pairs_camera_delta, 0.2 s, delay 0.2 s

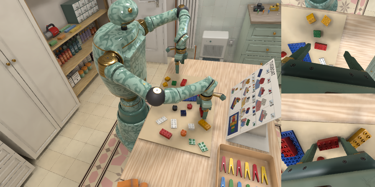R 372 106 998, 13 72 68, -9 69 -72, 80. L 278 -188 1181, 13 72 68, 46 -65 60, 110. Base. Camera 834, -13 -72 -68

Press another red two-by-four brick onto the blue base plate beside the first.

R: position x=+0 y=+1 z=+1 grip=-42 | L: position x=+0 y=+0 z=+0 | base forward=+0 left=+0 turn_left=+0.0
